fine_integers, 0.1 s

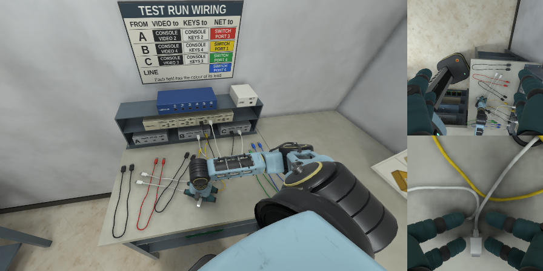R 339 -212 1, 4 -6 -100, -81 -59 0, 22, tips 19 -19 109, 19 19 109, -19 19 109, -19 -19 109. L 500 277 574, 0 0 -100, 91 -43 0, 112, tips 19 66 131, 19 -66 131, -19 -66 131, -19 66 131. Base. Head -38 45. Camera 117 -50 647, 56 -44 -71, -62 -79 0
33856,-21213,104,27694,-14054,1002,2229,1858,-1945,10903,1857,1904,10916,-1857,1890,10911,-1857,-1921,10890,50027,27745,57386,26499,16828,-40,11170,1858,6608,13105,1857,-6609,13103,-1857,-6608,13104,-1857,6611,13103,0,0,0,-6642,7846

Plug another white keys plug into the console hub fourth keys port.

33757,-21224,-687,27711,-14050,1016,2231,1858,-1963,10886,1857,1912,10886,-1857,1898,10880,-1857,-1921,10904,50017,27734,57388,26498,16827,-45,11170,1858,6608,13106,1857,-6609,13104,-1857,-6608,13104,-1857,6611,13103,-3,3,0,-6634,7845
